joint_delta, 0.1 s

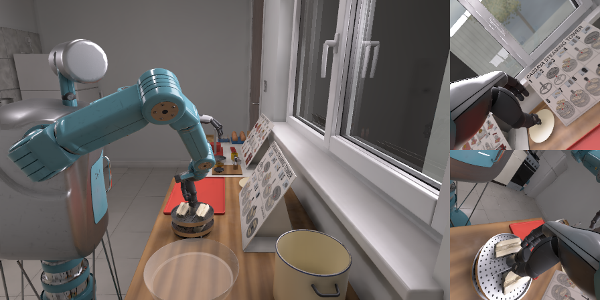R joints 131 14 -145 104 4 24 80, 439 -26 122, 6 4 -100, -25 97 2, 41, tips 15 19 125, 21 75 126, 4 75 125. L joints 126 67 -116 122 -137 39 -115, 577 242 272, 42 -13 -90, -86 26 -44, 44, tips 15 -17 124, 21 -76 125, 4 -76 125. Torso joints 243. Base. Camera 341 -912 573, 23 93 -29, 97 -24 1

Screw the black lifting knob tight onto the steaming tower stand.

R413499600360318750442501t500499500i500500500m500500500 L504501499501504501497499t500500500i500500500m500501500 T498 B500500500
